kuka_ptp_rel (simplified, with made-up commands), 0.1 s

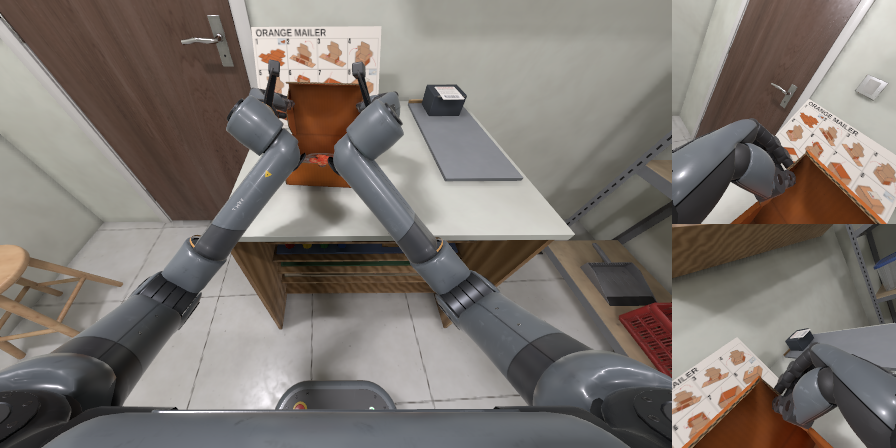R joints 40 12 -28 100 -24 -77 124, 705 -71 982, 82 44 -36, 48 -88 2, 1, tips 18 37 123, 24 55 124, 6 54 125, -13 51 120. L joints 38 23 -25 104 -10 -70 120, 719 121 982, 77 -52 -37, -56 -82 -3, 1, tips 18 -39 123, 24 -57 125, 6 -56 125, -13 -54 120. Torso joints 475. Base. Head 0 50. Camera 126 0 1225, 64 0 -77, 0 -100 0

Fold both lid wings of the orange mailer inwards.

R: PTP_REL {A1 -0.19, A2 0.34, A3 -0.91, A4 0.19, A5 -0.47, A6 -0.23, A7 0.98}
R: GRIP(0.3)
L: PTP_REL {A1 -0.49, A2 -0.23, A3 -0.40, A4 0.29, A5 -1.02, A6 -0.12, A7 0.56}
L: GRIP(0.0)
